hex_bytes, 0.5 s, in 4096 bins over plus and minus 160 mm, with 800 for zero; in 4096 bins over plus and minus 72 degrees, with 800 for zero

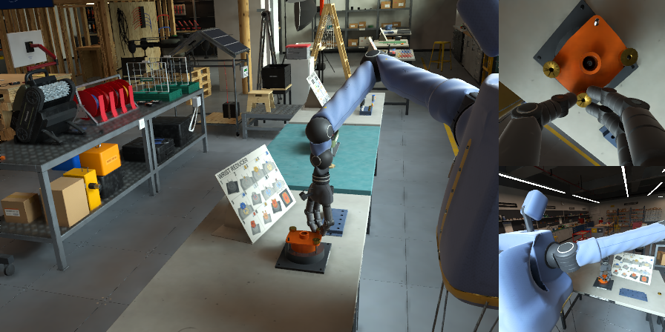R 215 768 1466, -1 100 0, -41 0 91, 14, tips 0 -19 176, 15 17 177, -15 17 177. Base. Camera 871, -2 33 94, 100 5 0

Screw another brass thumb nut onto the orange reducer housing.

8328078047FD7F1D19FF5800800800800800800800800800800800800
